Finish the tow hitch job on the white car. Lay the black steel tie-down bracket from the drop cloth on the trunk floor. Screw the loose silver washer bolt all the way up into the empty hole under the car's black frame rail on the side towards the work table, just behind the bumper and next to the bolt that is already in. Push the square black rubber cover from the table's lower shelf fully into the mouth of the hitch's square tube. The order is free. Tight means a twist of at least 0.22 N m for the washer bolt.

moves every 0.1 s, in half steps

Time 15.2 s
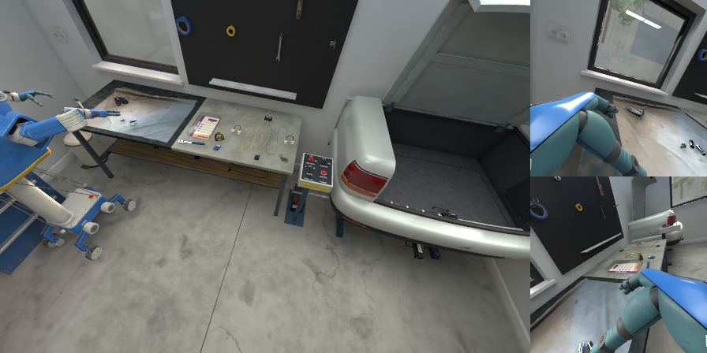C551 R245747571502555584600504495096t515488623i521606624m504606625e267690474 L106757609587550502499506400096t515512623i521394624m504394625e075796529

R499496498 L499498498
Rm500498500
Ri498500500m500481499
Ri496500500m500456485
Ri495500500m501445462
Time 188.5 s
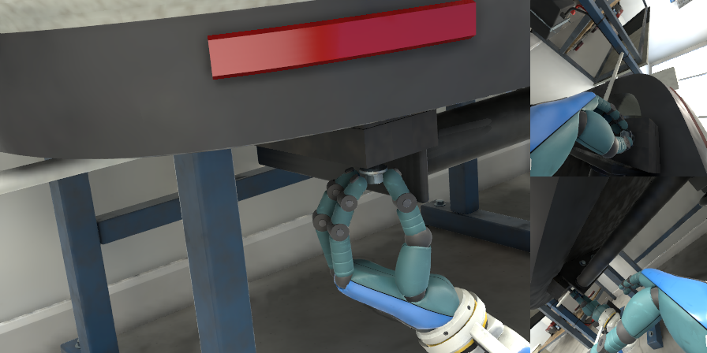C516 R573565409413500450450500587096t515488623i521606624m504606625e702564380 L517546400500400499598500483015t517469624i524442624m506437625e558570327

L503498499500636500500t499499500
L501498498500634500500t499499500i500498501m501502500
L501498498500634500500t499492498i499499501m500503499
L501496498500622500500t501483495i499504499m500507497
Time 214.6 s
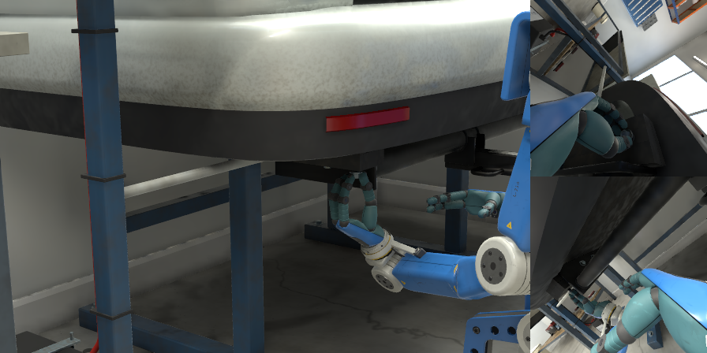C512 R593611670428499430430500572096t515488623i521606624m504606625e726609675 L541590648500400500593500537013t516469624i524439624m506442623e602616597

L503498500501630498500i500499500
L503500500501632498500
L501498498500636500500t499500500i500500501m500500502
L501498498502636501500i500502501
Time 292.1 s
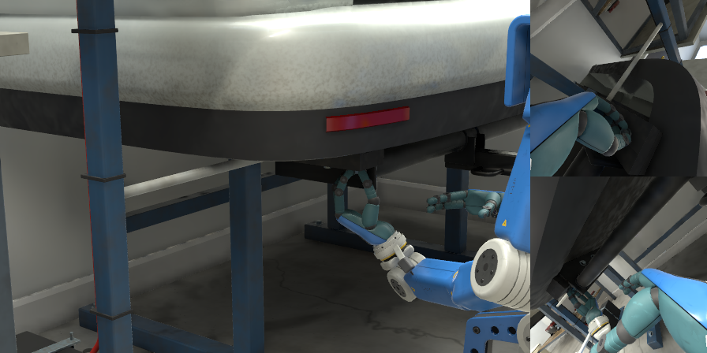C512 R593611670428500430430500572096t515488623i521606624m504606625e726609675 L542588648500400500598500481006t517464623i523442624m506445623e594611572

L497498500500364497500i498512496m500506498
L496498499501364498500t499479492
L497500500500380497500
L498500499501424498500t498481493i499509497m500503499
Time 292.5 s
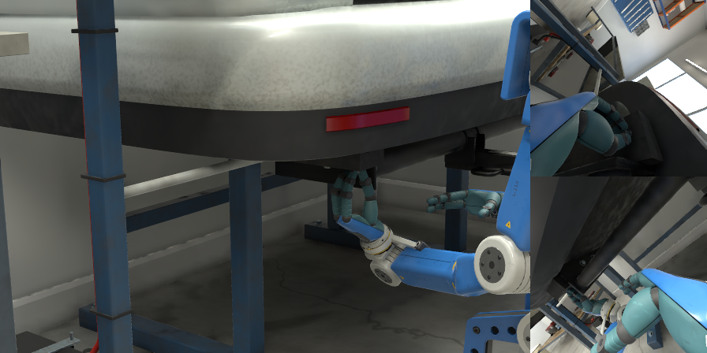C512 R593611670428500430430500572096t515488623i521606624m504606625e726609675 L542588648499400500581499558006t517465624i523442625m506446624e601616598

L498498499t497485494i499507497m500501499
L498498499t497489496i499505498m501500500
L498498499500498500500t496492497i499504499m501499500
Lt496491497i499505498
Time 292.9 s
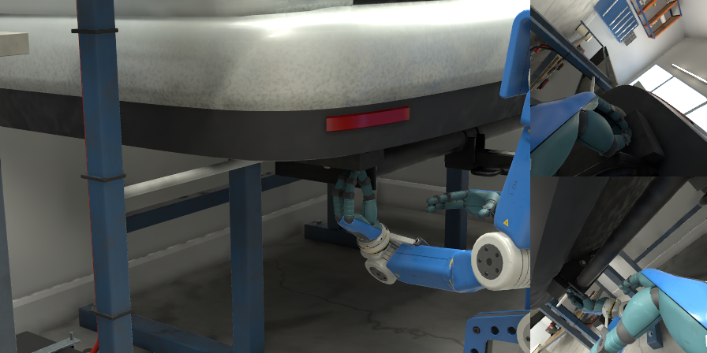C512 R593611670428500430430500572096t515488623i521606624m504606625e726609675 L542588648499400500577499564007t515465623i523441625m506444624e601615602

Lt497490497i499506498m500501500
Lt499489496i499507497m500502499
Lt500487496m500503499
Li499508498
Lt500486495m500504498
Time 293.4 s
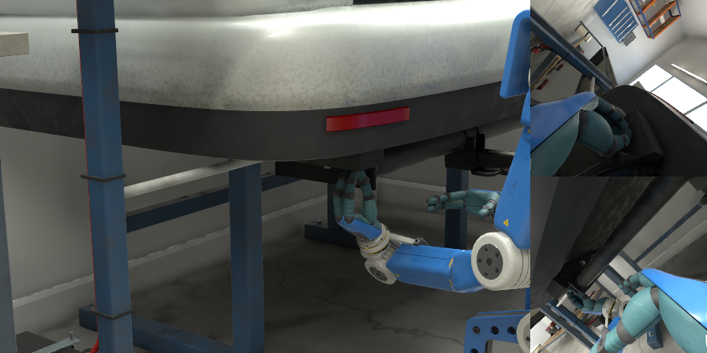C512 R593611670428500430430500572096t515488623i521606624m504606625e726609675 L542588648499400500576499564006t514464624i524442625m506445624e601615602

hold
Lt500490497i498506498m500502499
L498498499500500503500t500496499i499502499m500501500
L497498498500506503500t500501500i500499500m500499500
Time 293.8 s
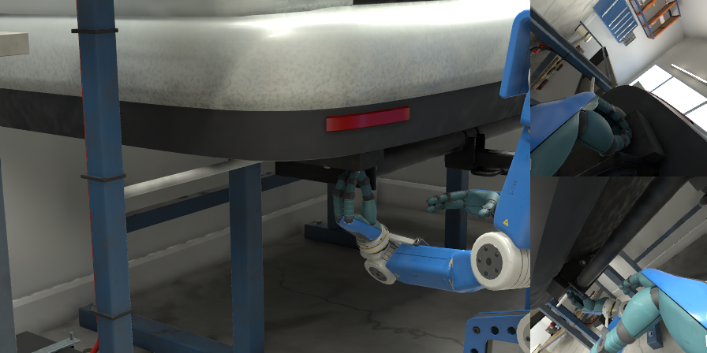C512 R593611670428500430430500572096t515488623i521606624m504606625e726609675 L542588648499400500576499565007t514465624i524442625m507444624e601615603

L498498496499544504500t500503500i500497500m500497500
L500498497500590503500t500503500i500496500m500496500
L502498497500622503500e482496367
L503498500500634500500m500498500
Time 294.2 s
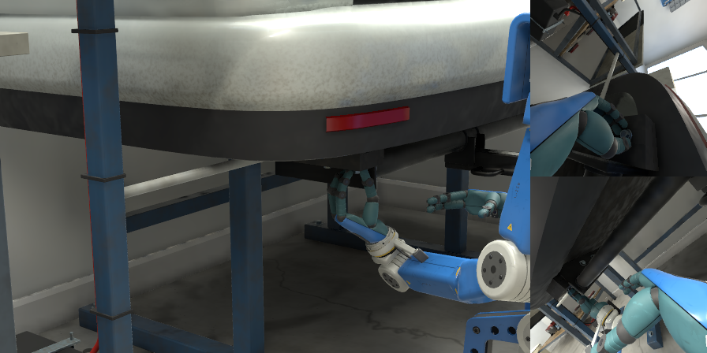C512 R593611670428500430430500572096t515488623i521606624m504606625e726609675 L541588648501400499599501513015t513469624i524438625m507441624e600615589

L503498500499636502500
L503498500499636502500t502495500i500504500m500501501
L503496500499636502500t502495499i499503499m500501500
L501496498497630500500t501498501i499503500m500501501
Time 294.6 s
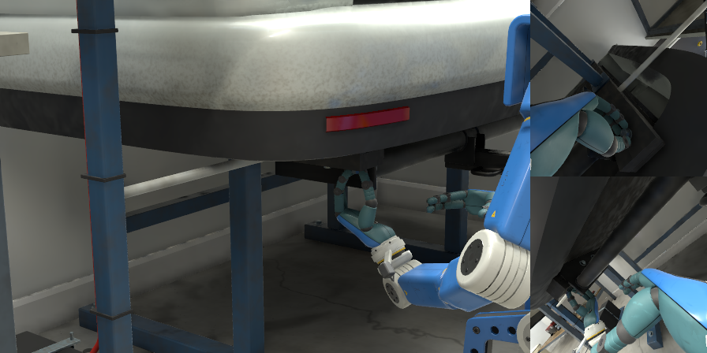C512 R593611670428500430430500572096t515488623i521606624m504606625e726609675 L542588648501400499573501432011t514467624i524441625m507441625e587606565

L500496497497594500500t501494498i499503499m499502499
L500498497499544502500t502484495i499507498m499506497
L500496500502472501500t503477490i498510496m499511495
L500496503502414501500t502481493i499508497m499510496
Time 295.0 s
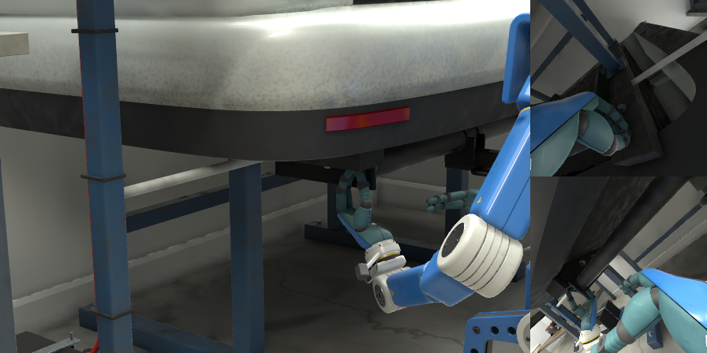C512 R593611670428500430430500572096t515488623i521606624m504606625e726609675 L542588648501400499561501421006t516464623i523444624m506442624e578599560

L500498503501376498500t502480492i499508497m500510495
L499498502501364498500
L499498502501362498500t501480492i498507497m500508496
L497498500501362498500t500482493i498506498m499507497e561542638
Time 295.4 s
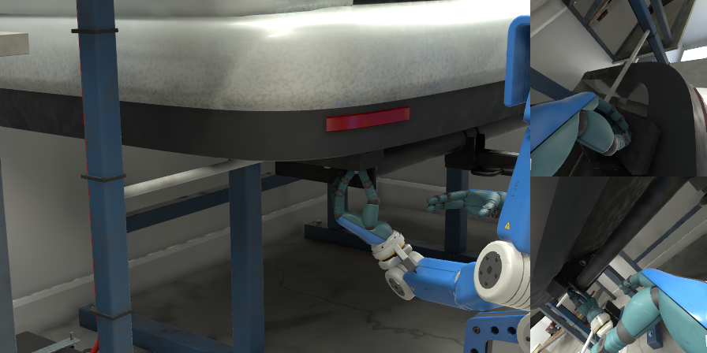C512 R593611670428500430430500572096t515488623i521606624m504606625e726609675 L542588648502400499600502493006t516464624i523444624m506443624e596613576

L497498500501362498500t500484494i499505498m499506497
L497498500502368497500t499487496i499504499m500505498
L497498500502404497500t500495498i500501499m500502499
Lt500501500i500499500m500499500
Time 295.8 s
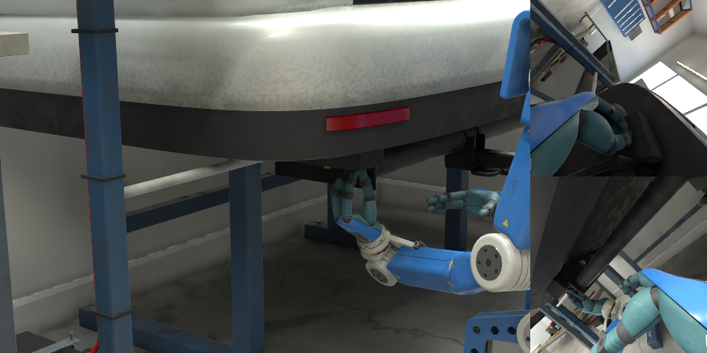C512 R593611670428500430430500572096t515488623i521606624m504606625e726609675 L542588648501400500579501561008t517466624i523443624m506443624e601615600

L498498499498526499500t500502500i500497500m500497500
L498498499500584500500t499502500i500497500m500496500
L501498498500622500500
L503498500500632500500e462478357
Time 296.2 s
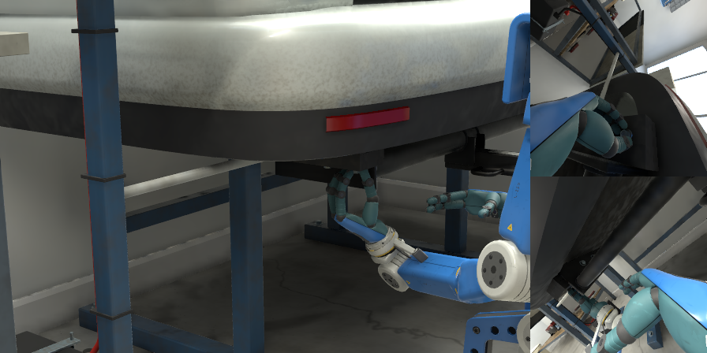C512 R593611670428500430430500572096t515488623i521606624m504606625e726609675 L541588648501400499599501513014t516469624i523440624m506439624e600616589

Re499500492 L504498498497634500500
L503498500497634500500t499500500i500501501m500502501
L501498498499634502500
L501498498499630502500i500498501m500498501
